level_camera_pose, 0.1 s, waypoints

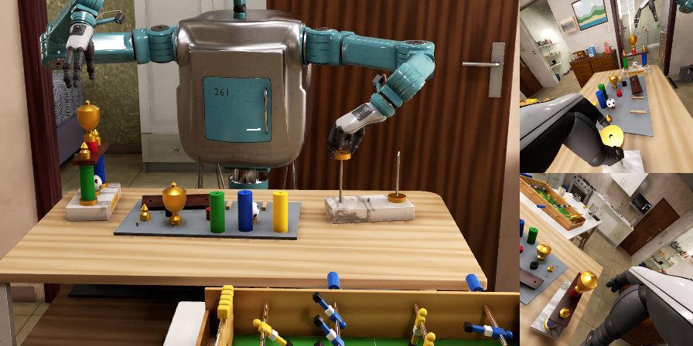R -451 300 1930, 0 100 0, -18 0 -98, 96, tips 15 -12 123, 21 106 124, 4 106 125. L 189 452 1759, -22 90 37, 86 0 51, 25, tips 15 -17 125, 15 -69 125, 6 -45 63. Base. Camera 617, 0 27 96, 100 1 0
R387575732500600500482500402096t500500500i500500500m500500500 L547613690478590537586500551025t500500500i500500500m500500500 B500500500

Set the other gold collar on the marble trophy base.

L547615690478590537585500552010t500490499i501509498 B500501500
